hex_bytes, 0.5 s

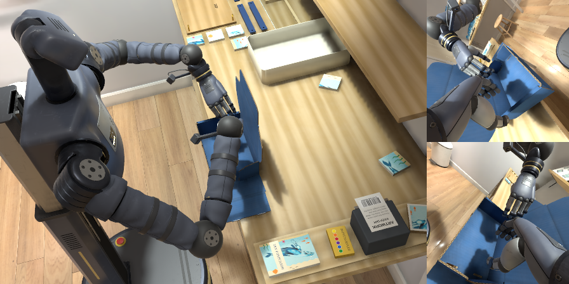R -91 1140 980, 9 100 3, -15 -2 99, 55, tips 15 12 124, 21 82 125, 4 82 125, -12 82 121, -27 84 109. L -117 1140 1130, 35 93 7, -24 1 97, 55, tips 15 -11 125, 21 -82 126, 4 -82 125, -13 -82 121, -27 -84 109. Base. Camera 2030, -10 75 66, 99 13 0

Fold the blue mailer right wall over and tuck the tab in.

93436B7DD6547CB8F66D180080080080080080080080080080080080080080080084955387D7CFB0F7C66C1800800800800800800800800800800800800800800800800800800
